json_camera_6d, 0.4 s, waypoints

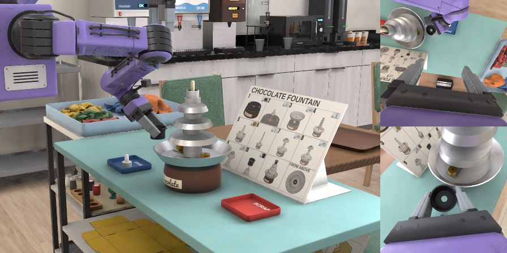R -100 12 1679, 68 73 -6, -31 21 -93, 56. L -93 -324 1719, 0 97 23, -53 -19 83, 94. Base. Camera 537, 0 -97 -23
{"right": {"position": [-0.100, 0.012, 1.679], "rotation": [0.669, -0.646, -0.367, -0.307, 0.210, -0.928], "gripper": 0.056}, "left": {"position": [-0.093, -0.324, 1.719], "rotation": [-0.849, 0.121, -0.514, -0.528, -0.193, 0.827], "gripper": 0.094}, "base": [0.000, 0.000, 0.000]}

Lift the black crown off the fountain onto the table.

{"right": {"position": [-0.100, 0.102, 1.699], "rotation": [0.675, -0.638, -0.371, -0.307, 0.214, -0.927], "gripper": 0.044}, "left": {"position": [-0.093, -0.324, 1.718], "rotation": [-0.849, 0.121, -0.515, -0.529, -0.192, 0.827], "gripper": 0.094}, "base": [0.000, 0.000, 0.000]}
